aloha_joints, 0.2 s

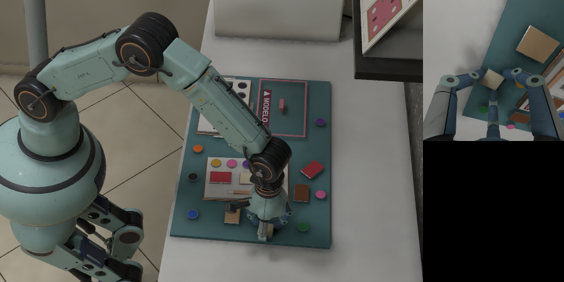R joints 29 38 87 6 48 -108, 474 -276 28, 0 0 -100, 26 97 0, 39, tips 0 -27 146, 24 14 146, -24 13 146. Torso joints 261. Base. Camera 344 -1212 1408, 1 66 -75, 100 -4 -3
[0.511, 0.658, 1.513, 0.098, 0.844, -1.884, 0.27, 0.000, -0.027, 0.146, 0.024, 0.014, 0.146, -0.024, 0.013, 0.146, 0.261, 0.000, 0.000, 0.000]

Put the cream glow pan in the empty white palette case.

[0.513, 0.624, 1.522, 0.103, 0.863, -1.896, 0.17, 0.000, -0.024, 0.145, 0.019, 0.011, 0.145, -0.019, 0.011, 0.145, 0.261, 0.000, 0.000, 0.000]
